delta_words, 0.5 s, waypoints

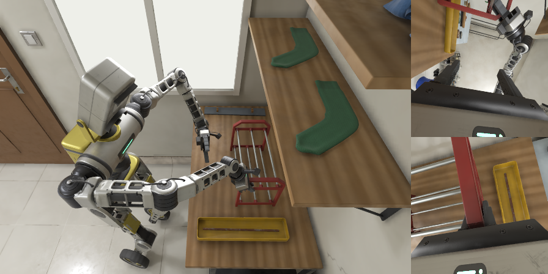R 207 973 541, 54 84 -1, 0 -1 -100, 17. L 9 977 725, 13 0 -99, 1 -100 0, 86. Base. Camera 1163, 0 76 65, 100 0 0

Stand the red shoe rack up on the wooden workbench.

R down 10 open 39 L right 0 tipaway 0 B500500500
